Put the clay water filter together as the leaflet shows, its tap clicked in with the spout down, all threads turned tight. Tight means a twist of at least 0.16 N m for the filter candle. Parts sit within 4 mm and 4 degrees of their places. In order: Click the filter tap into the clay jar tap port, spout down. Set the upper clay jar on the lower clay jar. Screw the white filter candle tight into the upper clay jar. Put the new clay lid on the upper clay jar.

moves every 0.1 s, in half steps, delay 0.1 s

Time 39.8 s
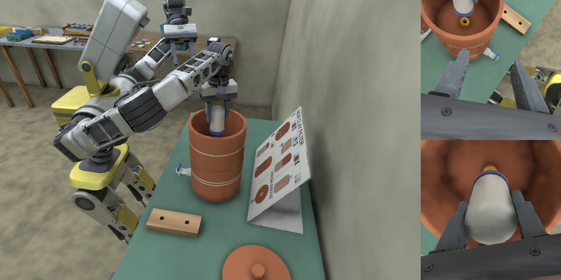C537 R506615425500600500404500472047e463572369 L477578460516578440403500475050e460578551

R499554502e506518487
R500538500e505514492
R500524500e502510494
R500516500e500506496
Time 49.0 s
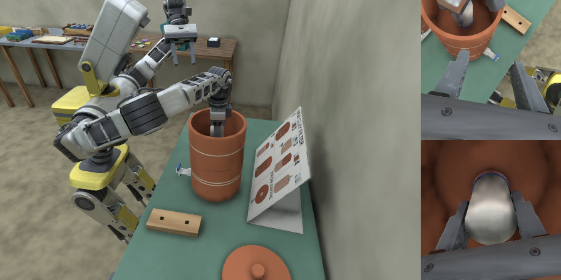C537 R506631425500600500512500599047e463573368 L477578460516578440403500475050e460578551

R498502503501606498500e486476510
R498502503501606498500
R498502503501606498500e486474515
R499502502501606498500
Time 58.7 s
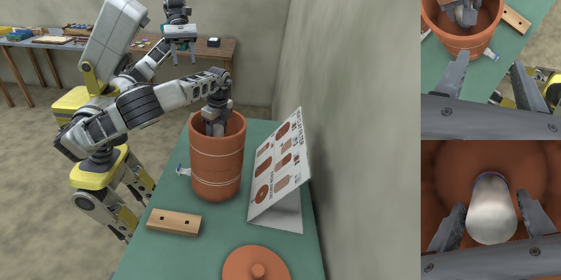C537 R506631426500600501556499583060e461570369 L477578460516578440403500475050e460578551

R500500500500396500500e511520490
R498500499500396500500
R498500499498396499500
R501500498500396500500e509520494
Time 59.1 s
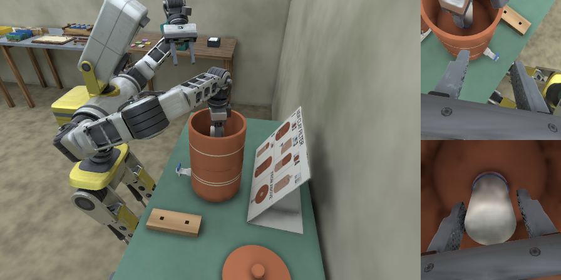C537 R505631426500600500481500598060e464575366 L477578460516578440403500475050e460578551

R501500498500394500500
R500500500501394498500e508518495
R500502500500396500500
R500500500498396499500
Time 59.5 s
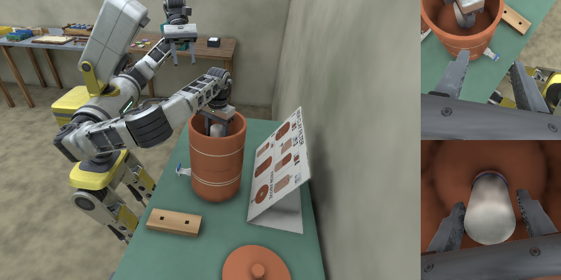C537 R505632425500600501411500546060e466581365 L477578460516578440403500475050e460578551

R502500501498394499500e506514499
R500500500500394500500
R500500500500396500500
R503500499500396500500e506514499
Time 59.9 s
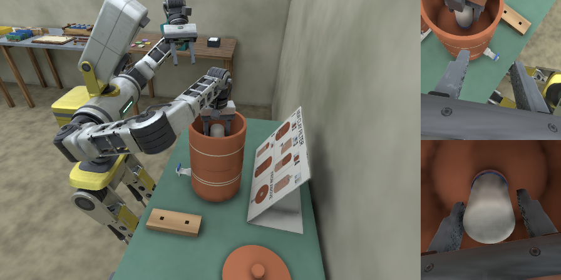C537 R506632426500600500405500468060e468585364 L477578460516578440403500475050e460578551

R503500499500396500500
R500500500501394498500
R500502500501394498500e504512498
R500500500498396499500
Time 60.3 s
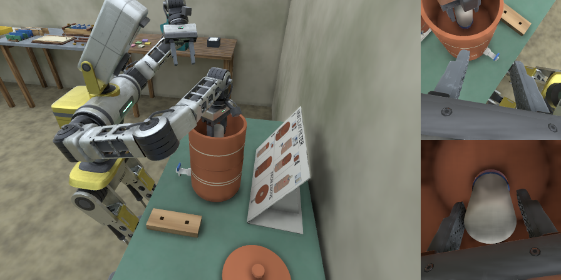C537 R506632425500600501448501415060e469588364 L477578460516578440403500475050e460578551

R501500503498396499500
R501500503500394500500e504514500
R500500500500412500500
R500500500500452500500
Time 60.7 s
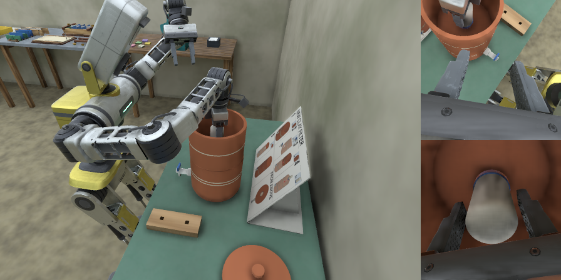C537 R506632426500600500523500403060e470590364 L477578460516578440403500475050e460578551

hold
hold
R500500500500502500481
hold
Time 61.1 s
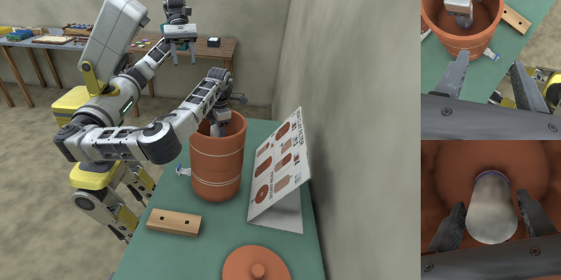C537 R506632426500600500535500406055e470591365 L477578460516578440403500475050e460578551

R500502500
hold
R499502502500502500500
R499502502500536500500
R500502500500580500500e493488496
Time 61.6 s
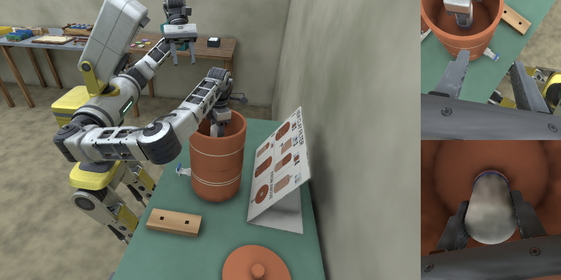C537 R506632426500600500531500405047e470591365 L477578460516578440403500475050e460578551

R500502500500602500500
R498502499500606500500
R498502499500608500500e494484498
R498502499502608501500
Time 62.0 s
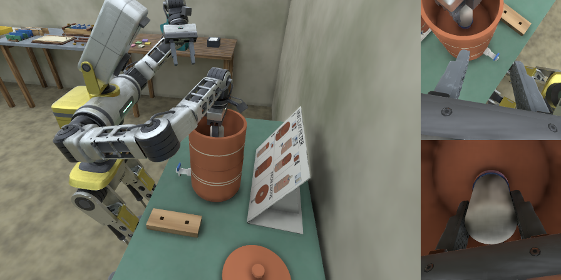C537 R506632425500600500457500410047e469587364 L477578460516578440403500475050e460578551

R497502501502608501500
R497502501502608501500e494484501
R497502501502608501500
R497502501502608501500
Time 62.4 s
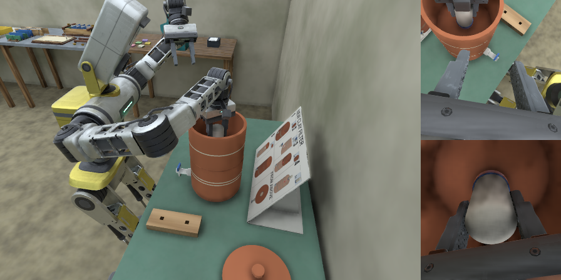C537 R506632425500600500408500460047e468585365 L477578460516578440403500475050e460578551

R497502501502606501500e491482499
R497502501502606501500
R496502502502608501500
R496502502502608501500e492480502
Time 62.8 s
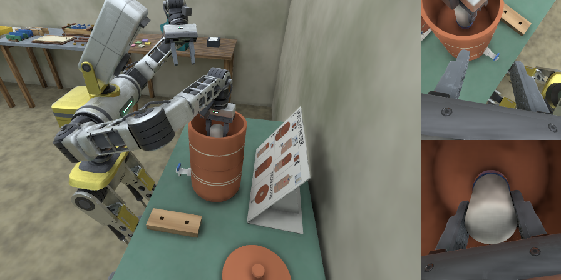C537 R506632425500600500408500539047e466581365 L477578460516578440403500475050e460578551

R496502502502606501500
R496502502503606499500
R496502502503608499500e488478504
R496502502502608501500
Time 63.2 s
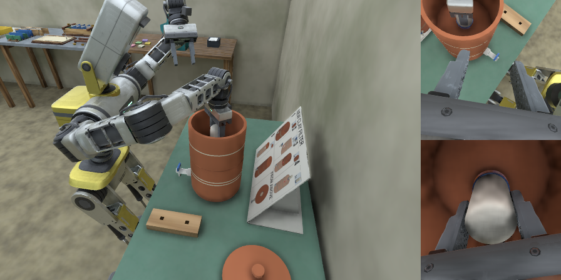C537 R506632425500600500475500597047e464576367 L477578460516578440403500475050e460578551

R496502502503608499500
R498502503503606499500e487474509
R498502503502606501500
R498502503502606501500
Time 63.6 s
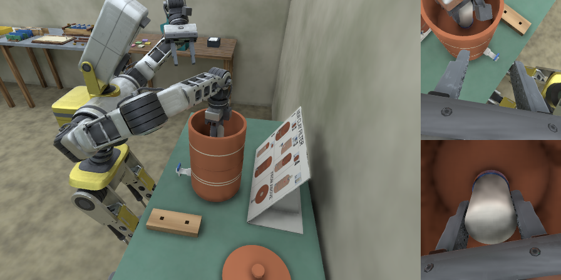C537 R506632426500600500554500584047e462571369 L477578460516578440403500475050e460578551

R498502503501584498500
R498502503501554498500e491484506
R498502503501540498500
R498502503501538498500
